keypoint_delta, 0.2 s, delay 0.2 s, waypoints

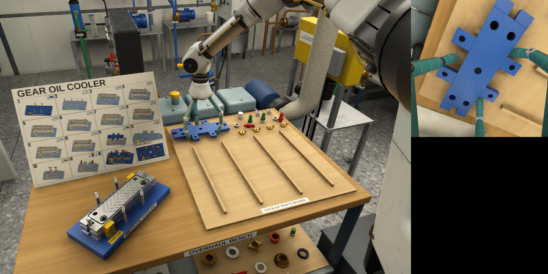R -15 606 941, 0 100 0, 31 0 -95, 105, tips 0 -48 200, 57 32 199, -55 32 200. Base. Camera 1483, 0 56 83, 100 -1 0

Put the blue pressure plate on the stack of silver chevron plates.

R499500501503500495500500504t500508500i500500500m500500500 B500500500
